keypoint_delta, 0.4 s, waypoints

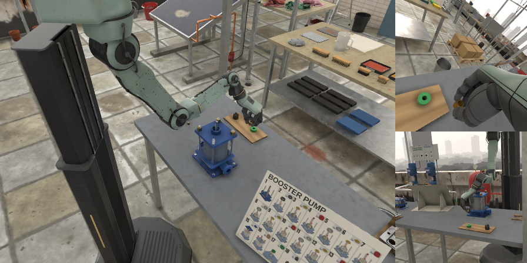R 274 919 1148, 0 100 1, 93 1 -37, 11, tips 19 40 148, 31 72 150, 8 69 149, -13 52 68. Base. Camera 1049, 0 65 76, 100 0 0

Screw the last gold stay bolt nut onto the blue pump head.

R516426447509499494489499505t502510498i499492498m500497499r500500500 B500500500
